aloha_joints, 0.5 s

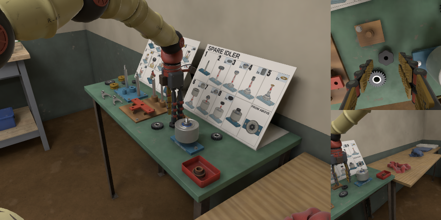R joints -5 52 18 51 0 59 -142, 811 70 63, 0 0 -100, -54 -84 0, 53. Torso joints 264. Camera 67 -419 548, 72 51 -47, 56 -83 -3
[-0.088, 0.905, 0.311, 0.892, 0.000, 1.025, -2.487, 0.40, 0.264]

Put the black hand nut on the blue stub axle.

[-0.089, 0.932, 0.315, 0.880, -0.002, 1.009, -2.487, 0.40, 0.264]
